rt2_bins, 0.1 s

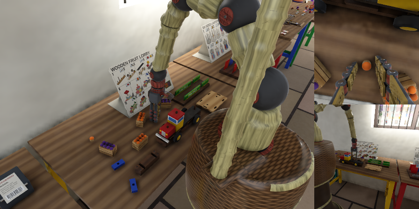R 557 6 23, 0 0 -100, -50 87 0, 43. Base. Camera -237 570 871, 64 -46 -62, -55 -83 4

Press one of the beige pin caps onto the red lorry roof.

0 128 128 128 128 128 128 237 128 128 128
